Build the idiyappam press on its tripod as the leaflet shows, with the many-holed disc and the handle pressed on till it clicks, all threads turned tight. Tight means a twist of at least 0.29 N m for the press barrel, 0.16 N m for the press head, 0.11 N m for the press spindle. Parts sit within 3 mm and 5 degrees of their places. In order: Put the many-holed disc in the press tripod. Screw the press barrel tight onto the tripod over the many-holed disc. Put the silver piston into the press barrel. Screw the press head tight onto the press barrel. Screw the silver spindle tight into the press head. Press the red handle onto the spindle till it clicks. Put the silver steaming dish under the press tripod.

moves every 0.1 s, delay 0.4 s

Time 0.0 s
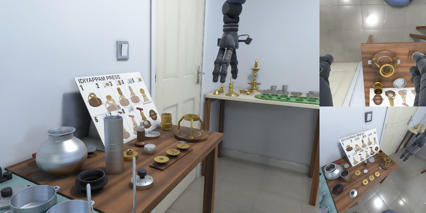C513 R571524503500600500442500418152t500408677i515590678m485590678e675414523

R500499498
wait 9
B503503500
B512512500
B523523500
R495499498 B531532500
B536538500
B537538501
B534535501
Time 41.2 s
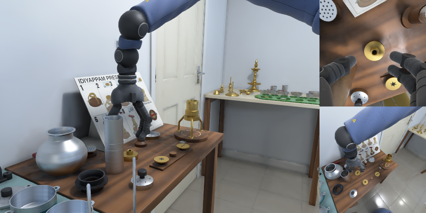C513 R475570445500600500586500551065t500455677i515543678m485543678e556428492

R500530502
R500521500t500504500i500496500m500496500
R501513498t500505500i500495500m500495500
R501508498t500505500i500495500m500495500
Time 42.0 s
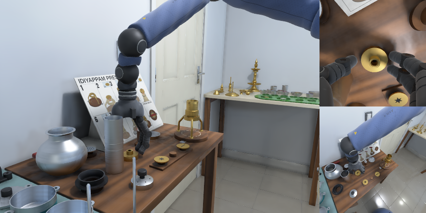C513 R475584446500600500586500551058t500459677i515540678m485540678e552437494

Rt500507498i500496499m500495499
Rt500513497i500491498m500490498
R500497499t500517495i500487497m500487497
R501489499500497500500e502493498
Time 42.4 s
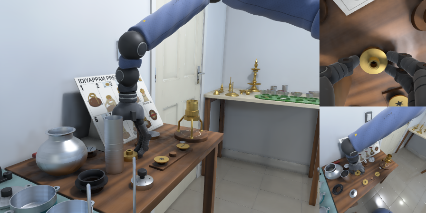C513 R475585446500600500586500551051t500463677i515536678m485537678e551438494

R503479501500494500500t500516496i500487497m500487497e508484498
R512469509500489500500e521487510
R523464519500484500500e535490522
R532465529500482500500
R538471533500482500500
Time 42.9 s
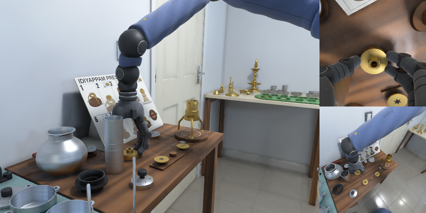C513 R475583446500600500585500553048t500465676i515535678m485536678e552436494

R539471534500482499500
R539468533500481499500e550478513
R538466531500481499500e551476509
R538464530501481499500e551478507
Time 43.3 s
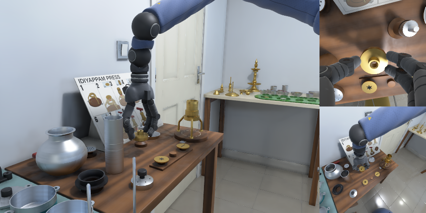C513 R485569457499600500570501572048t500465676i515535678m485536678e566429501

R539463530501481499500e553480506
R539465531500482499500e553483505
R541471534500482499500e553487505
R542477536501481499500e552492505
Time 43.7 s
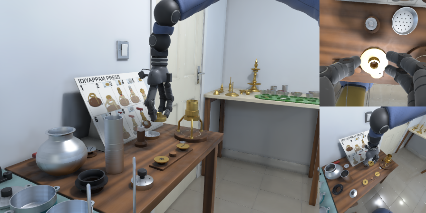C513 R502555472499600499546501589048t500465676i515535678m485536678e589419509

R542485537501481499500e550499506
R539493536500483499500e545505507
R531498529500487499500e536514511
R521500520501491499500e525520513
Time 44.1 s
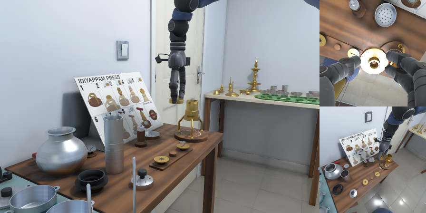C513 R519542487499600499520501598048t500465676i515535678m485536678e614411512

R510500509e511514509
hold
R500498498
hold
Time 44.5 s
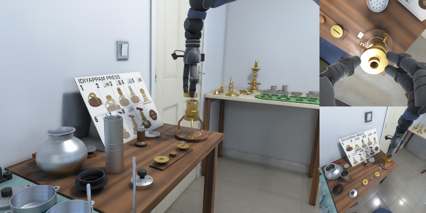C513 R534540502499600499496501600048t500465676i515535678m485536678e635413516

hold
hold
R500505499501500500500e499512507
R500512499
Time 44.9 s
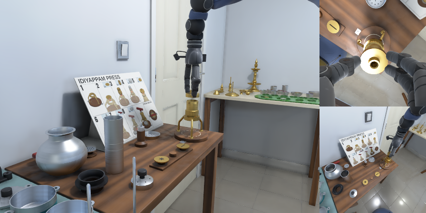C513 R536540504500600500495500600048t500465676i515535678m485536678e637416518

R500512499
R499507499
R500503498
R500501498501503500500
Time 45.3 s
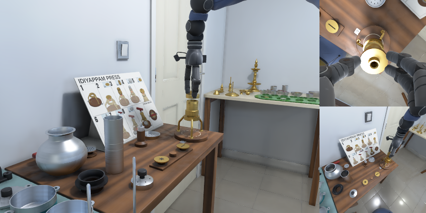C513 R536542504500600500495500600048t500465676i515535678m485536678e637418519

R500500499501520500500
R499500499500538500500
R499500499500546500500e500509505
R499500499500548500500
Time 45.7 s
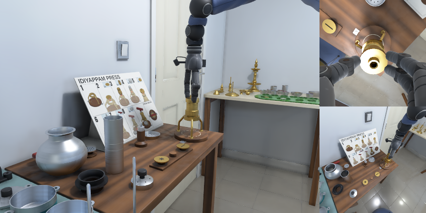C513 R536546504500600501495499600048t500464676i515535678m485535678e636420521

R499500499500549500500e501509505
R500500499500549500500
R500500499500548500500e501509504
R500500500500548500500
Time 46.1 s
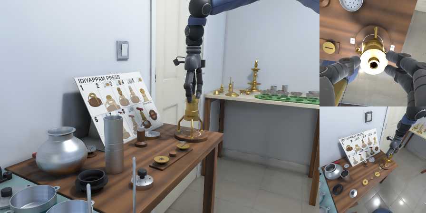C513 R535546504501600501548499587048t500465676i515534678m485535678e635423522

R500500499500548500500
R500500499500548500500e502510505
R500500500500548500500
R500500499500549500500e502509504
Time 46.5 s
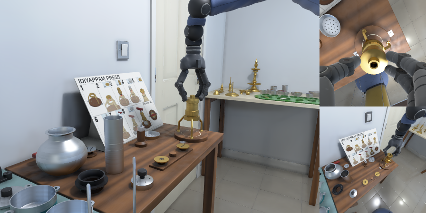C513 R535546505501600500594499533048t500465676i515535678m485535678e636426523

R500500499500549500500
R500500499500548500500
R500500499500548500500e503509504
R500500499500548500500
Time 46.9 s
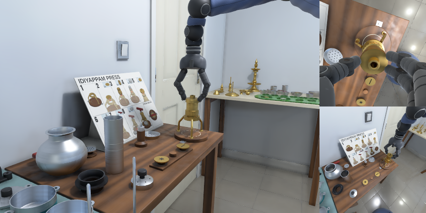C513 R535546505501600499593499462048t500465676i515535678m485535678e637429525

R500500499500548500500e503508503
R501500499500548500500
R501500498500548500500e503509503
R500500498500548500500
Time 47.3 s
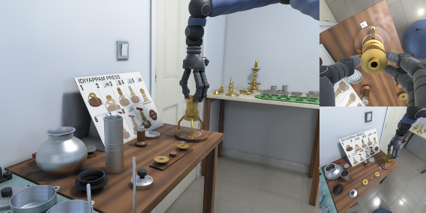C513 R536546505500600499536499407048t500465676i515535678m485535678e638433527

R500500498500549500500e502508503
R500500498500548500500
R500500498500548500500t500512497i500490498m500490498e502507503
R500500498500548500500t500504499i500497499m500497499
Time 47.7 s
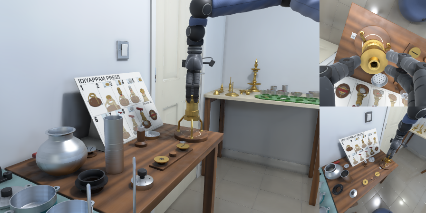C513 R536546505499600499474499403048t500465676i515535678m485535678e639435528

R500500498500547500500t500499500i500501500m500501500e501507502
R500500499500520500500t500498500i500502500m500502500
R500500499500481499500t500497500i500504500m500504500
R500500499500459499500t500497500i500504500m500505500e497497499
